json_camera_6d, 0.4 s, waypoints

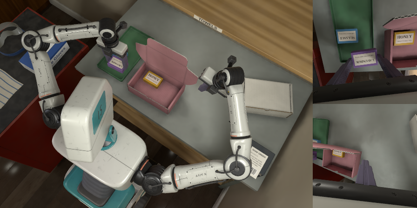R 196 -68 1137, -23 9 97, 81 57 14, 0. L -187 -197 1263, 1 38 93, 87 45 -19, 85. Base. Camera 1204, 0 -37 -93
{"right": {"position": [0.196, -0.068, 1.137], "rotation": [0.538, -0.817, 0.209, 0.810, 0.569, 0.139], "gripper": 0.000}, "left": {"position": [-0.187, -0.197, 1.263], "rotation": [0.484, -0.812, 0.326, 0.875, 0.447, -0.187], "gripper": 0.085}, "base": [0.000, 0.000, 0.000]}

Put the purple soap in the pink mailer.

{"right": {"position": [0.196, -0.068, 1.137], "rotation": [0.538, -0.817, 0.208, 0.810, 0.569, 0.140], "gripper": 0.004}, "left": {"position": [-0.062, -0.119, 1.215], "rotation": [0.539, -0.783, 0.309, 0.842, 0.499, -0.204], "gripper": 0.082}, "base": [0.000, 0.000, 0.000]}
